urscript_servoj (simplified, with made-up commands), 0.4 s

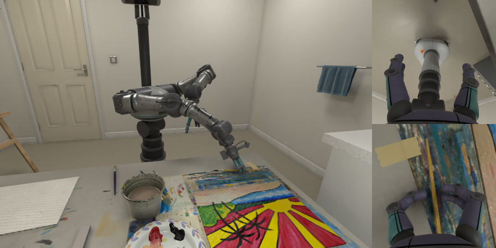R joints 97 -19 -32 36 47 -39 47, 548 -94 3, 49 9 -87, 53 -82 21, 19, tips 0 -15 84, 8 15 84, -8 15 84. L joints 121 10 69 105 118 70 -6, 275 -4 89, 0 0 -100, 0 -100 0, 83, tips 0 50 96, 8 -49 97, -8 -49 97. Torso joints 169. Camera 693 -696 388, -52 79 -33, 83 55 1
right: servoj([1.6989, -0.3356, -0.5600, 0.6256, 0.8192, -0.6757, 0.8129])
right: rq_move(197)
right: set_thumb([0.000, -0.015, 0.084])
right: set_index([0.008, 0.015, 0.084])
right: set_middle([-0.008, 0.015, 0.084])
left: servoj([2.1193, 0.1798, 1.2000, 1.8347, 2.0561, 1.2155, -0.1077])
left: rq_move(0)
left: set_thumb([0.000, 0.050, 0.096])
left: set_index([0.008, -0.049, 0.097])
left: set_middle([-0.008, -0.049, 0.097])
set_torso([0.169])

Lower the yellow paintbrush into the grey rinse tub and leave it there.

right: servoj([1.6969, -0.3355, -0.5605, 0.6246, 0.8189, -0.6742, 0.8132])
right: rq_move(228)
right: set_thumb([0.000, -0.010, 0.084])
right: set_index([0.008, 0.009, 0.085])
right: set_middle([-0.008, 0.009, 0.084])
